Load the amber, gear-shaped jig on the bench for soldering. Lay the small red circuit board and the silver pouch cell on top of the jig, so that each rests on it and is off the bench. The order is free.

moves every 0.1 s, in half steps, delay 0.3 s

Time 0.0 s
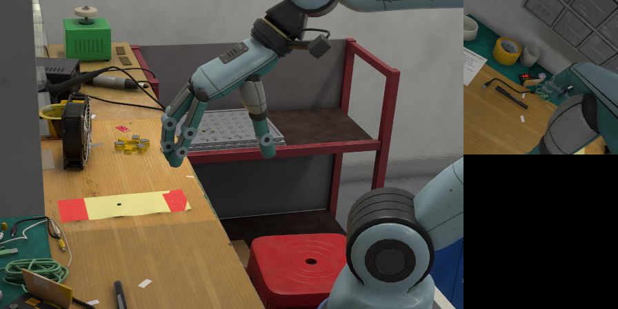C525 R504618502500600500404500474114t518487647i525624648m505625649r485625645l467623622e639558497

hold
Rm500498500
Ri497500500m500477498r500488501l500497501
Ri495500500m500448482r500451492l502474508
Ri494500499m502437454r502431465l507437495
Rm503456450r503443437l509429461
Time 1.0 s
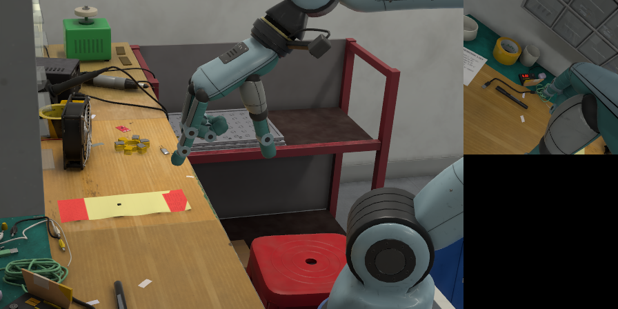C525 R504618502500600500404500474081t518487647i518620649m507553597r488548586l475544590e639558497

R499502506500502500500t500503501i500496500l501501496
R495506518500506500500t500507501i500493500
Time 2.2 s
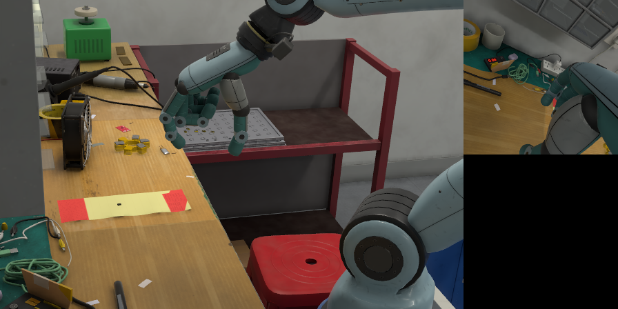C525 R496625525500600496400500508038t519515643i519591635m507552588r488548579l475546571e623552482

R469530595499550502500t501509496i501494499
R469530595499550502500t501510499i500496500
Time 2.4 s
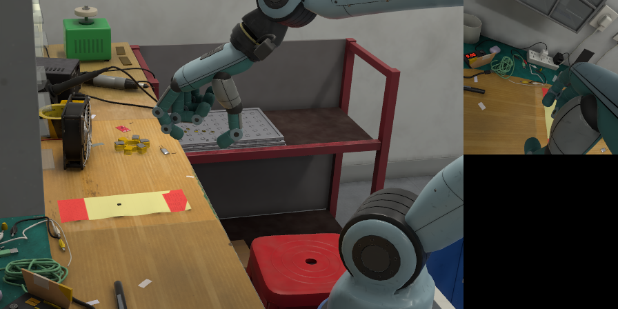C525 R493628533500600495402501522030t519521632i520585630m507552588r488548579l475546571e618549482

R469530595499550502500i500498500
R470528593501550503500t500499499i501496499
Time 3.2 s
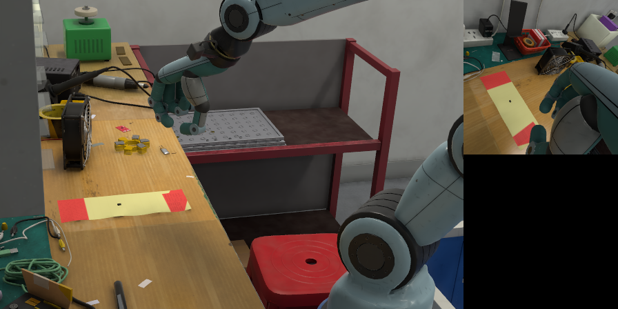C525 R483637565494600493431501572014t520533628i521576629m507552588r488547578l475546571e594541492

R468530592500550504500
R468530592501550503500
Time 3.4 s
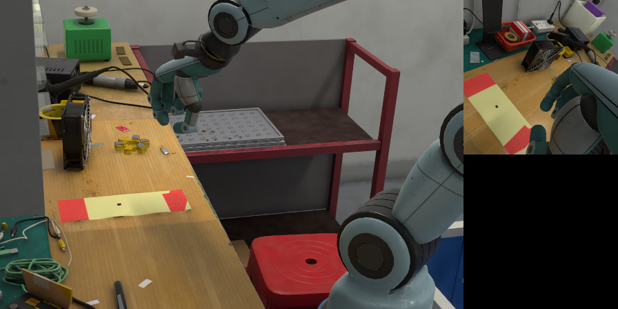C525 R480640573493600493442501581013t520534628i521578629m507552588r488548579l474546571e587540496

R470528593503550504500
R470528593503550504500
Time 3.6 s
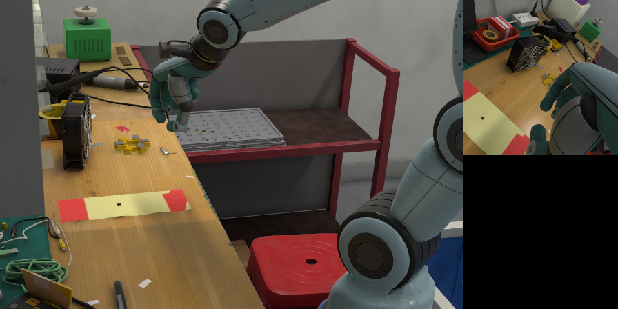C525 R477643582490599494458501591013t520534628i521578629m507552588r488548579l474546571e580539501

R468528592503550504500
R466528591503550504500
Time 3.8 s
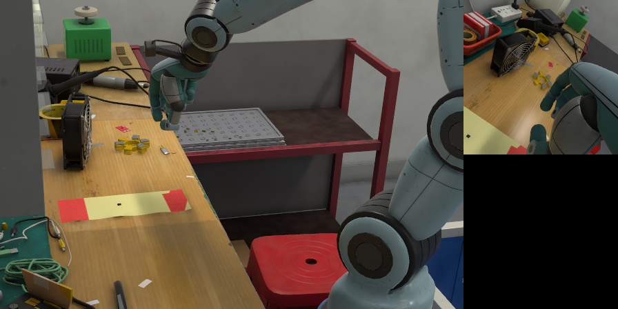C525 R475645588489599495468501595013t520534628i521578629m507552588r488548579l474546571e574540506

R466530591503552504500
R466530591503552504500
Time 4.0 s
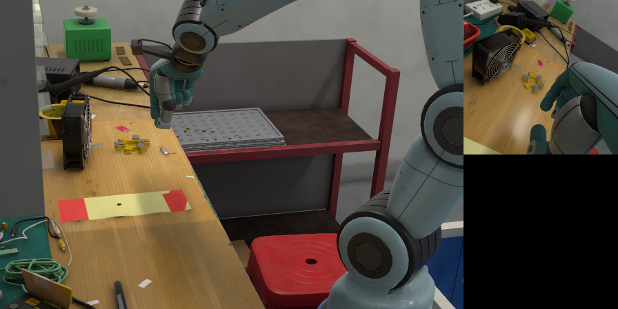C525 R472647596487599497482501598013t520534628i521578629m507552588r488548579l474546571e567541511

R466530591503550504500
R466528591503550504500
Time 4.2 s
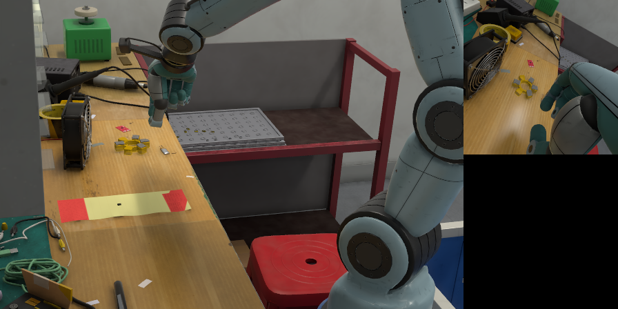C525 R470650604486599499496501600013t520534628i521578629m507552588r488548579l474546571e560543516

R466528591503550504500
R467530589503550504500
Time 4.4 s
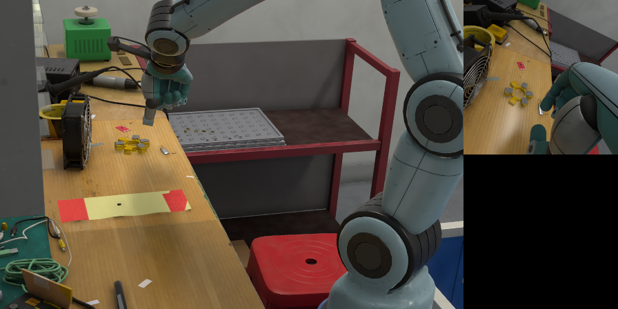C525 R467652612485599501511501599013t520534628i521578629m507552588r488548579l474546571e552545522

R467530589503548504500
R469530590504544502500
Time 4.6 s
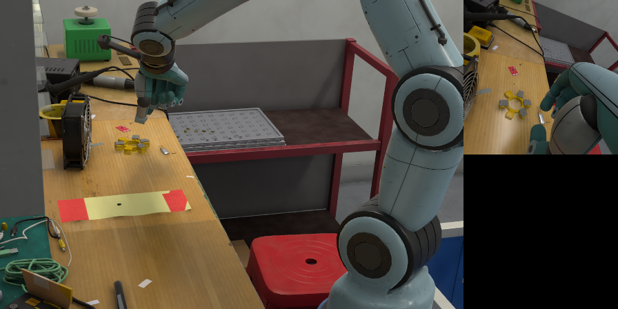C525 R464655620484599503526501597013t520534628i521578629m507552588r488548579l474546571e545548528

R470526584504538502500
R473524574504530502500
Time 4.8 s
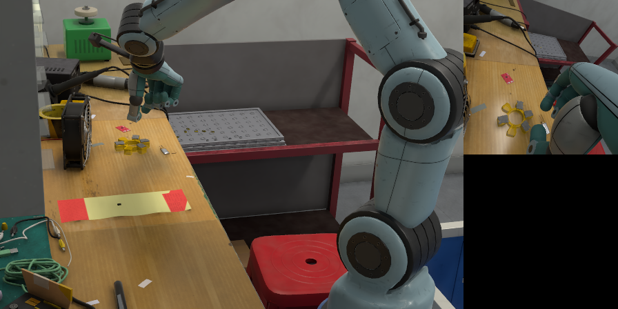C525 R461657627484599506539501592013t520534628i521578629m507552588r488548579l474546571e538551534

R479520559502522501500
R484514546502514501500
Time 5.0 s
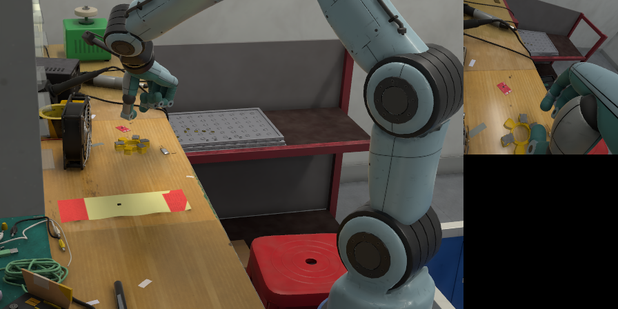C525 R458660637485598509552500585013t520534628i521578629m507552588r488548579l474546571e531555540

R491508529502508501500
R494504515502504501500
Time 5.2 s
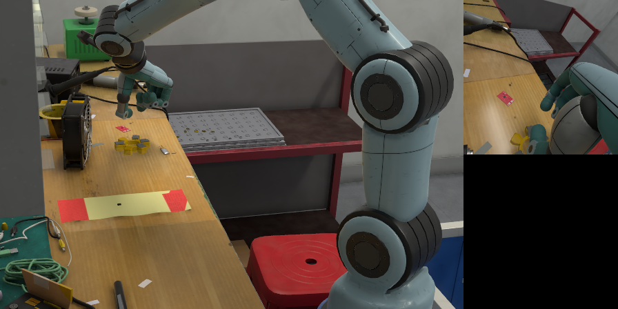C525 R456662642485598510558500582013t520534628i521578629m507552588r488548579l474546571e526558545

hold
hold
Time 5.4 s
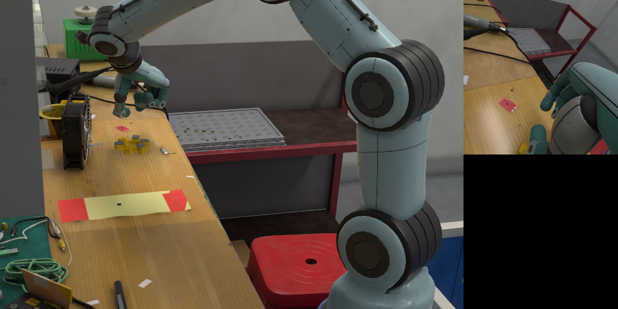C525 R455662644485598511559500581013t520534628i521578629m507552588r488548579l474546571e524560547

hold
R500500500
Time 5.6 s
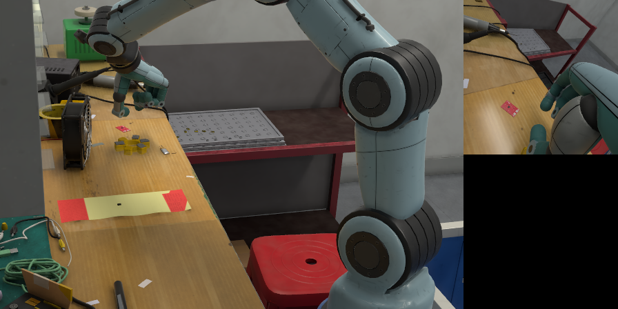C525 R455663645485598511560500580013t520534628i521578629m507552588r488548579l474546571e524560548

R496504507t500498500i500502500
R493510517500502500500
R487520532
R482528540
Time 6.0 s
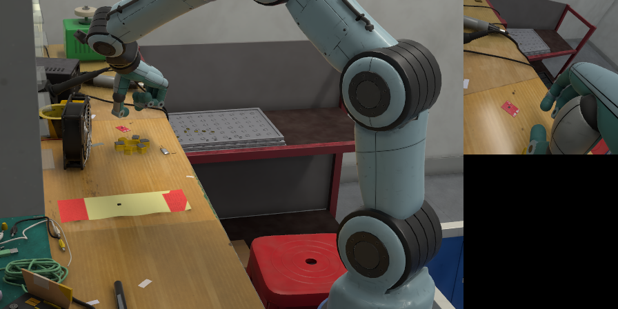C525 R455663645485598511560500580013t520534628i521578629m507552588r488548579l474546571e524560548

R478536548500502500500
R479542546500504500500
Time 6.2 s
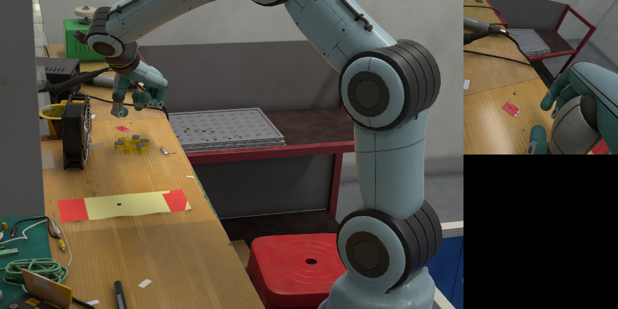C525 R454664646485598511560500580015t520533628i521579629m507552588r488548579l474546571e522562550

R483544539
R488542530
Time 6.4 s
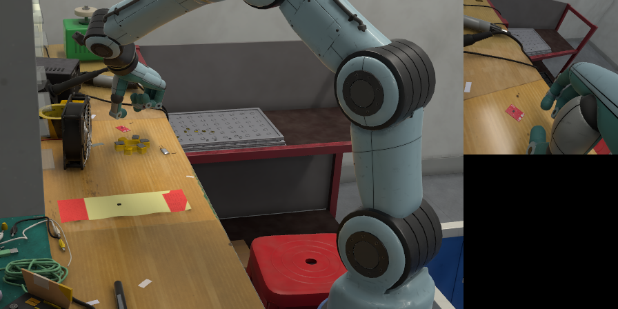C525 R453666650485598511561500580015t520533628i521580629m507552588r488548579l474546571e519564553

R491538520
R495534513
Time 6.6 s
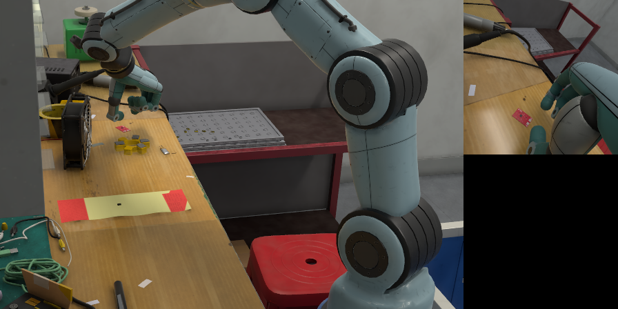C525 R451670654485598511562500579015t520533628i521580629m507552588r488548579l474546571e516568556

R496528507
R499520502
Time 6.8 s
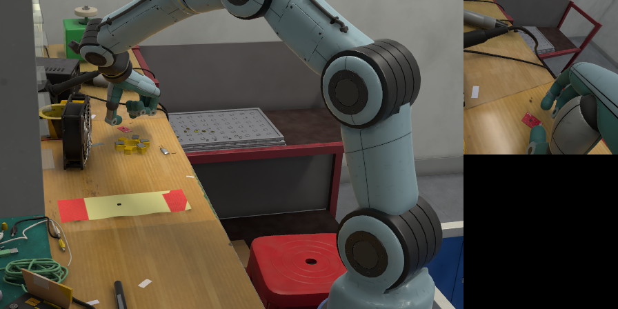C525 R450674656485598511562500578015t520533628i521580629m507552588r488548579l474546571e515570558

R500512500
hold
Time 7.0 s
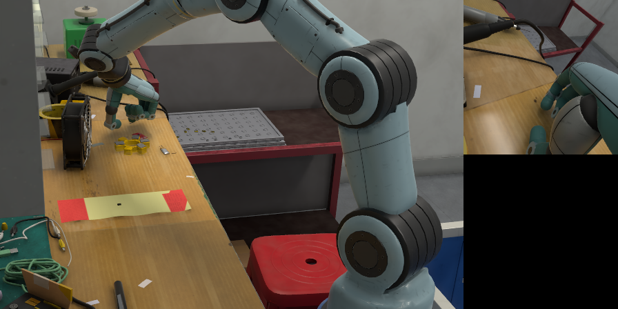C525 R449676657485598511562500578015t520533628i521580629m507552588r488548579l474546571e514571559

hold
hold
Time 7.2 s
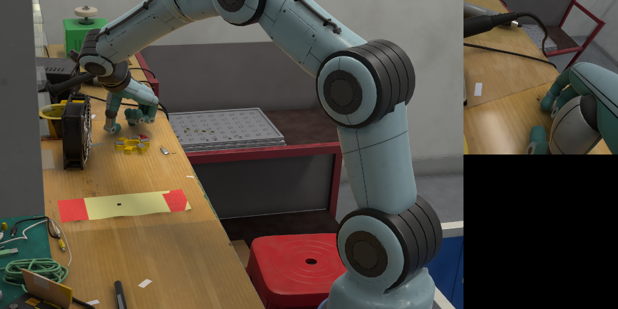C525 R449678658485598512562500578015t520533628i521580629m507552588r488548579l474546571e513572560

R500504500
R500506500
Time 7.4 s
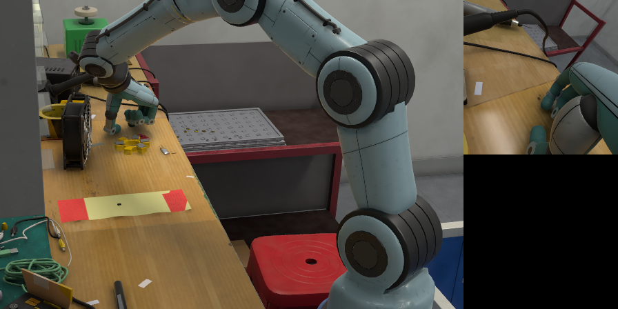C525 R449678658485598512562500579015t520533628i521579629m507552588r488548579l474546571e513572560

hold
Rt501499501
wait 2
R501498498
R502488496500502500500i499500501
R506474489500506500500
R508462482500512500500
R511458472500524500500
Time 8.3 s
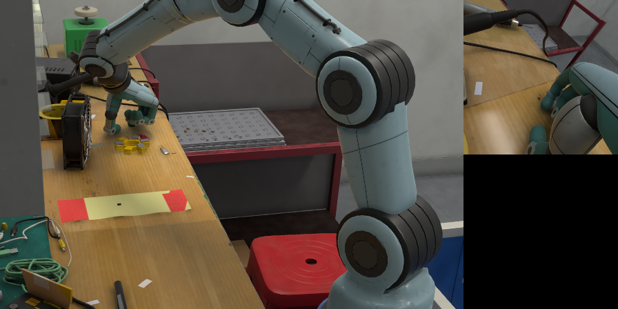C525 R449678657485598512562500578016t521532628i520580630m507552588r488548579l474546571e514572559

R513464464500536500500i500500499
R515472456500544500500
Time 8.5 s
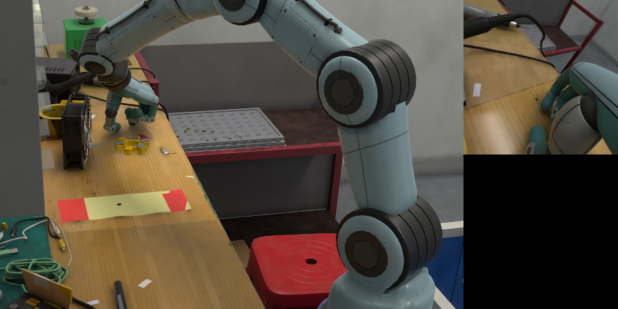C525 R450675656485598512564500577016t521532628i520580630m507552588r488548579l474546571e514570558

R515480451498548499500
R516486450498548499500t499501499
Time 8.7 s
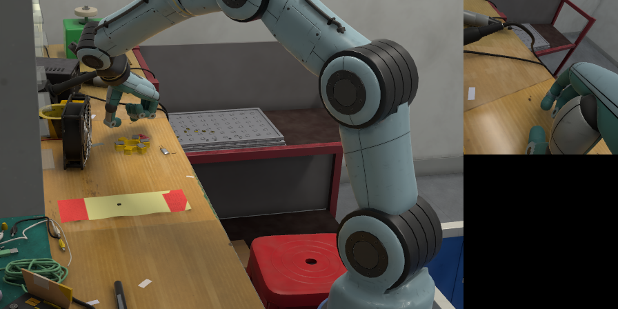C525 R451672654486598514571500571016t521532629i520580630m507552588r488548579l474546571e514569557

R517492452498548499500
R516494459498542499500
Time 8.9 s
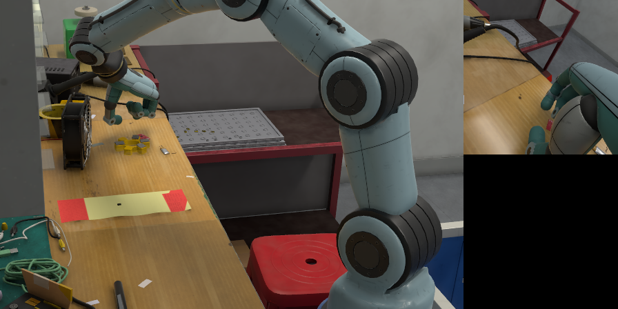C525 R453669648488598516582500557016t521532629i520580629m507552588r488548579l474546571e514569555

R510496469499536497500
R506498481499524497500
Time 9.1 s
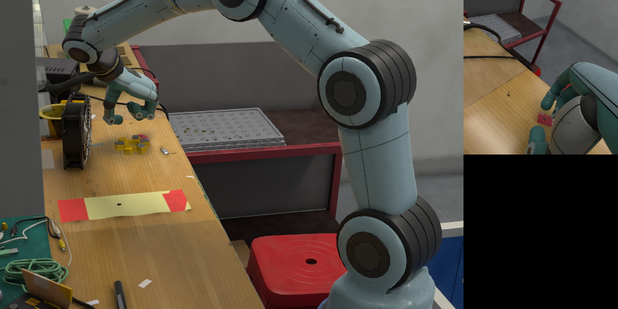C525 R455669645491598517589501545016t520532628i520580629m507552588r488548579l474546571e512569555

hold
hold
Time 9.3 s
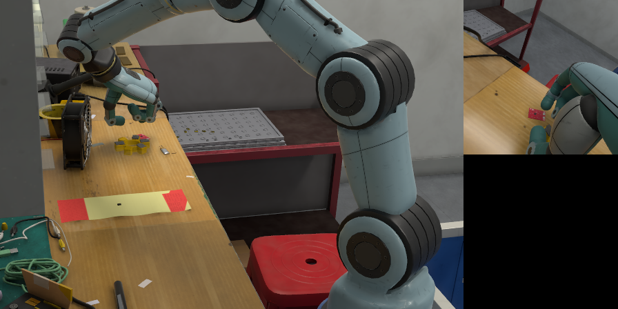C525 R456668642493598518593500536016t520532628i520580629m507552588r488548579l474546571e511569555

hold
R508508507
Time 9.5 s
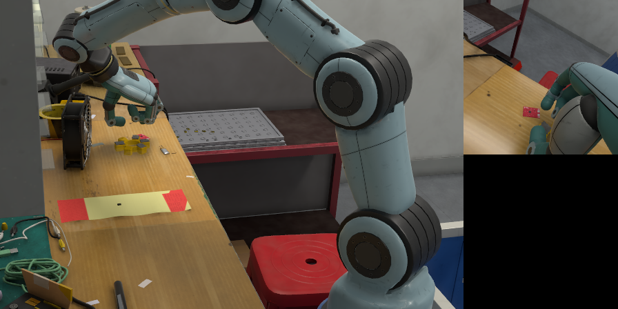C525 R456668641494598518594500533016t520532628i520580629m507552588r488548579l474546571e510570555

R516516516
R526528523499502502500
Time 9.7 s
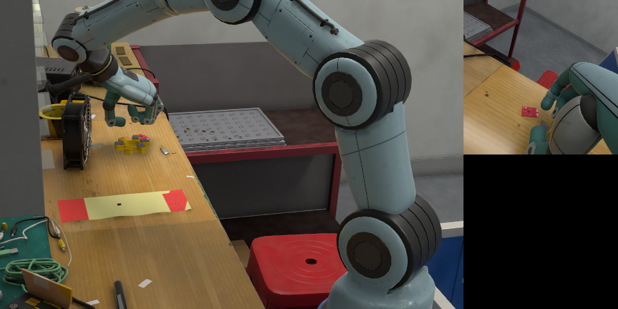C525 R456668641494598518594500533016t520532628i520580629m507552588r488548579l474546571e510570555

R528536524
R525540521500502500500
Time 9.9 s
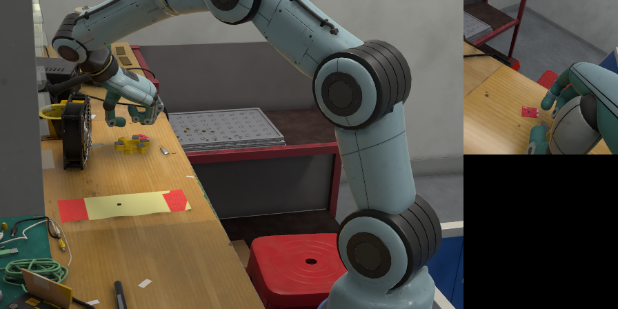C525 R457669642494598518594500533016t520532628i520580629m507552588r488548579l474546571e511570556

R519538515
R511532508
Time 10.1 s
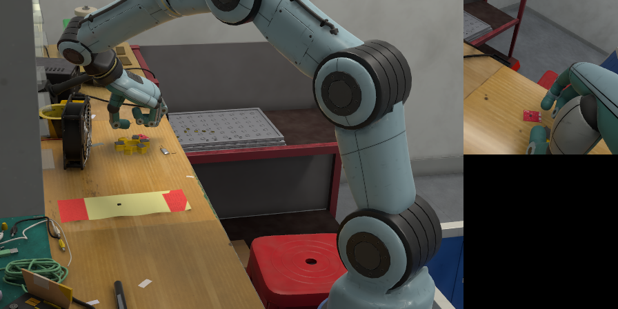C525 R460673645494598518595500532016t520532628i520580629m507552588r488548579l474546571e511571557

R505524503
hold
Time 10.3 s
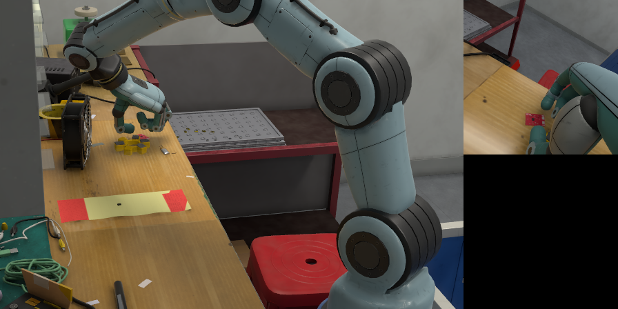C525 R461676646494598518595500532016t520532628i520580629m507552588r488548579l474546571e511572559

hold
hold
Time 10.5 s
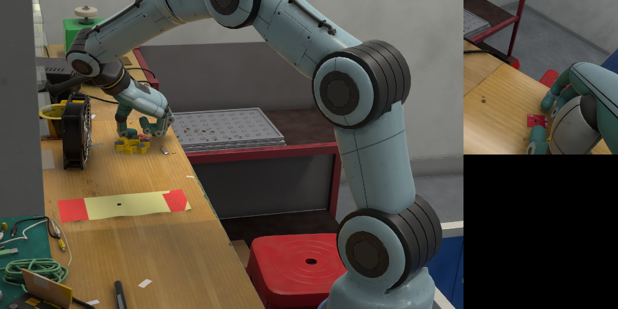C525 R462678646494598518595500532016t520532628i520580629m507552588r488548579l474546571e511573559

Rt500503501i500497501
Rt501504501i501496501
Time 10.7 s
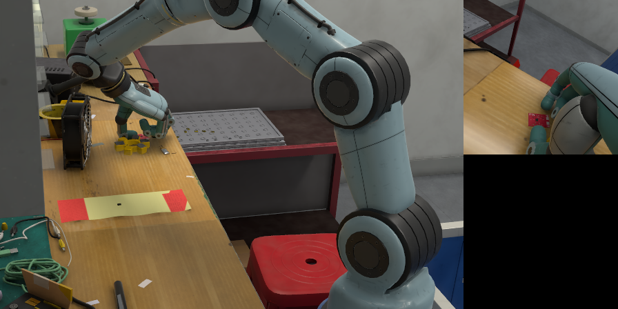C525 R462678646494598518595500532015t520533627i520580629m507552588r488548579l474546571e511573559

Ri501496501
Ri500495500
Rt500502500i500495500
Ri500495500
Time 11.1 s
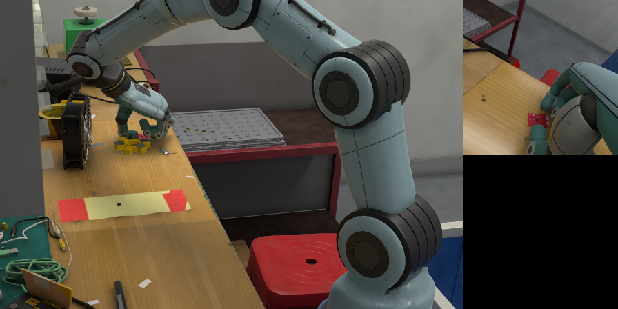C525 R462678647494598518595500532011t520535628i521577630m507552588r488548579l474546571e511573559

R500504500t500502500i501495500
Rt500503500i501495500
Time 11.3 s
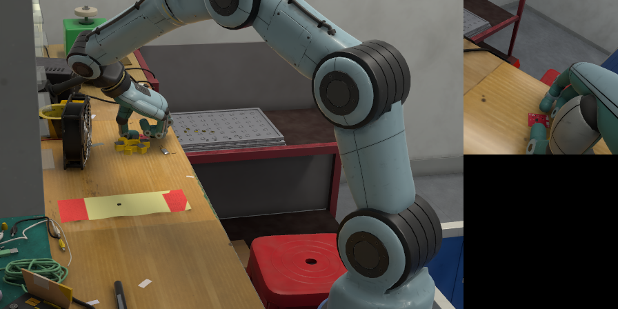C525 R462678647494598518595500532009t521536628i521574630m507552588r488548579l474546571e511573559

Rt500498500i500499500
Rt500501499i500498498m500500499r500500498l501500499
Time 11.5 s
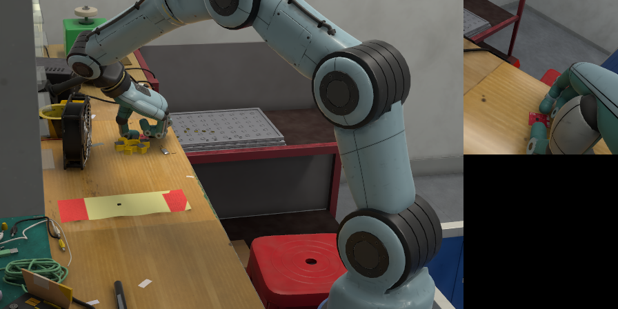C525 R462678647494598518595500532006t521538628i521572630m507552588r488548579l474546571e511573559

Rt500502499i500497498m500500496r500500496l501500497
Rt500503499
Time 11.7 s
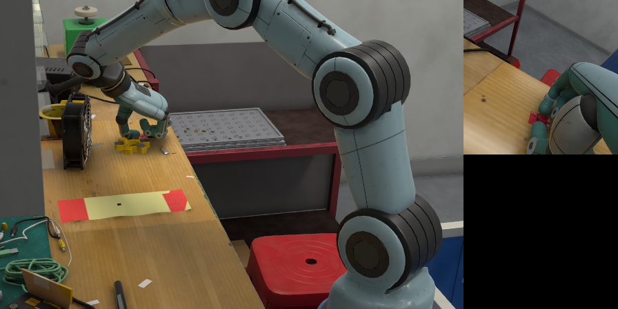C525 R462678647494598518595500532006t521538628i522571630m507552588r488548579l474546571e511573559

Rm500500496r500500496l501500497
Rm500500496r500500497l501501497
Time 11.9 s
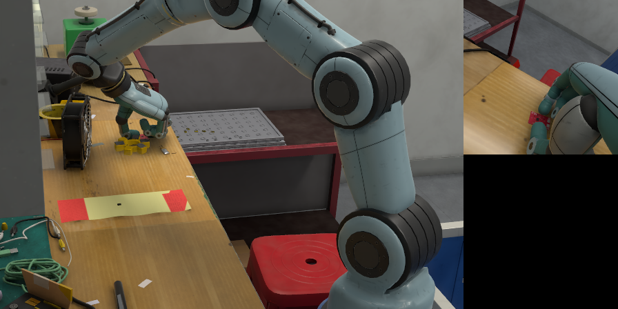C525 R462678647494598518595500532006t521537627i522571629m507552587r488548578l475546570e511573559

Rm500500496r500500497
Rm500500496r500501497l500500497
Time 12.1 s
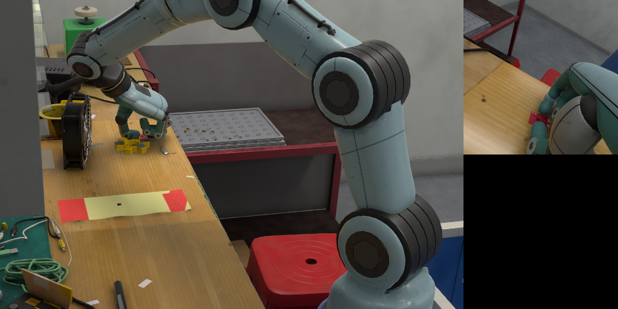C525 R462678647494598518595500532006t521537627i521571629m507552584r488548575l475547568e511573559

hold
Rm500501497r500501497l500501498
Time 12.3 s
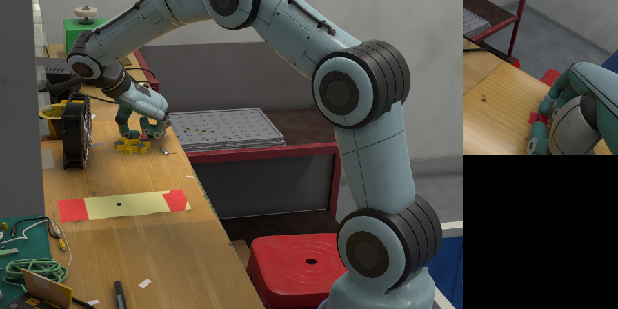C525 R462678647494598518595500532006t521537627i521571629m507552582r488548573l475547566e511573559

hold
R501498498
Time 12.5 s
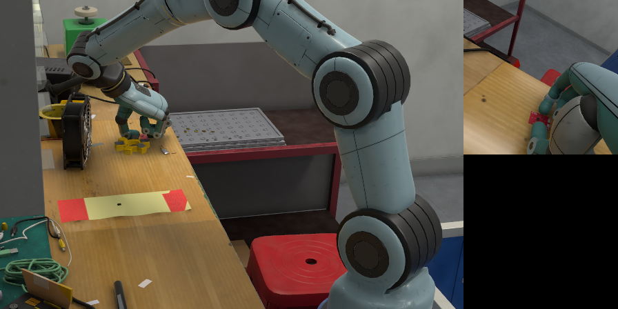C525 R462678647494598518595500532006t521537627i521571629m507552579r488548571l475547565e511573559

R501490498r499502499l500501499
R500480496
R500468491t501504499i501496499
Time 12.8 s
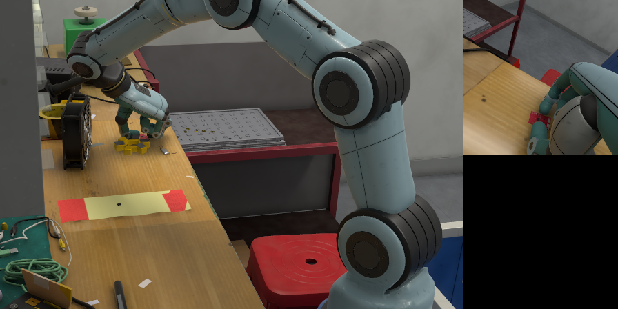C525 R462678647494598518595500532007t521537627i521571629m507553577r488549569l475548563e511573559

R503458481500502500500t500503499i500497499
R508454473500504500500t500502499m500500502r500499501l501499501
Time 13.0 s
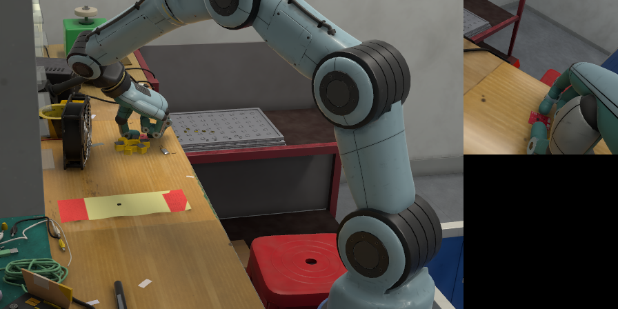C525 R462678646494598518595500532007t521537627i521571629m507553577r488550569l474549563e511573559

R510454460500506500500m500500503r500499502l501499502
R514456450500506500500r500499502
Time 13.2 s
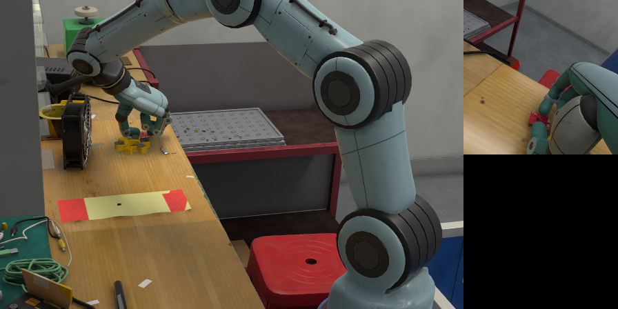C525 R462675646494598518595500532006t521537628i522570630m507553577r488550569l474549562e512571558

R515464447500506500500r500500502
R515470449
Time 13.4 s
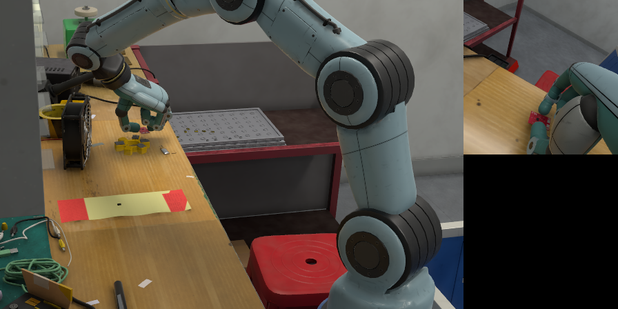C525 R463670642494598518595500530007t521537628i521570630m507553579r488549570l474548563e514568555

R511480458498504499500
R507488470498504499500
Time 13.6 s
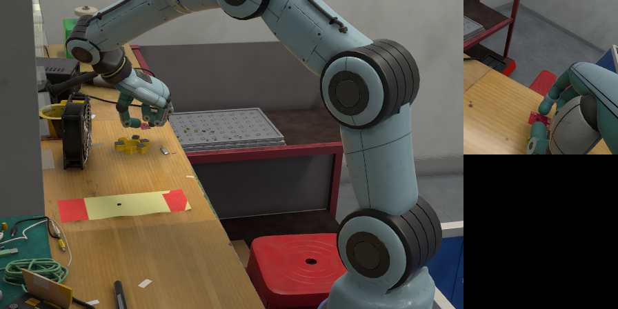C525 R464667639494598519596500529007t521537627i521570630m507553580r488549571l475548564e516566552

R505494482
hold
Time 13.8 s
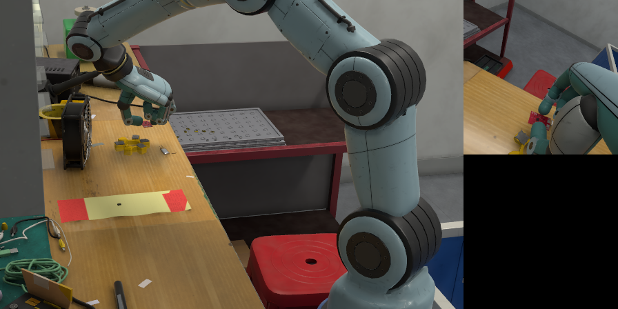C525 R465665635495598519596500528007t521537627i521570630m507553580r488549572l475548564e518564549

hold
hold
